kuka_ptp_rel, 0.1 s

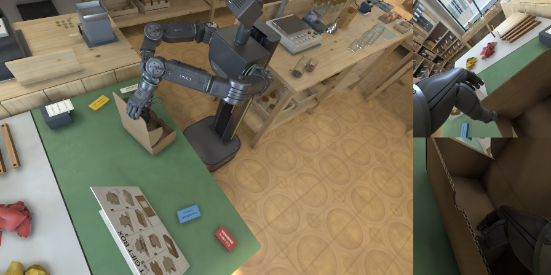R joints 93 25 -122 85 81 -31 27, 565 -58 17, -9 -7 -99, 74 66 -12, 12, tips 13 27 105, 18 53 106, 3 52 106, -10 52 102, -23 54 92. L joints 117 16 -105 68 84 -76 64, 644 72 334, -2 -1 -100, -98 -20 2, 61, tips 13 -1 104, 17 -75 105, 4 -75 105, -11 -77 103, -23 -72 92. Torso joints 691. Base. Camera 842 604 1036, -42 -34 -84, -79 59 16

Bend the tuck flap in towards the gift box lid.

R: PTP_REL {A1 -0.07, A2 -0.01, A3 -0.03, A4 -0.02, A5 -0.11, A6 0.07, A7 0.08}
R: GRIP(25.8)
R: SET_index({index_x -0.1, index_y -0.9, index_z -0.4})
L: PTP_REL {A1 0.15, A2 -0.06, A3 -2.25, A4 0.96, A5 0.72, A6 1.86, A7 1.18}
L: GRIP(39.3)
L: SET_thumb({thumb_x 0.1, thumb_y -4.2, thumb_z -0.1})
L: SET_index({index_x 0.0, index_y 3.8, index_z 0.1})
L: SET_middle({middle_x 0.4, middle_y 3.3, middle_z 0.0})
L: SET_ring({ring_x 0.0, ring_y 3.2, ring_z 0.0})
L: SET_little({little_x 0.1, little_y 3.3, little_z -0.1})
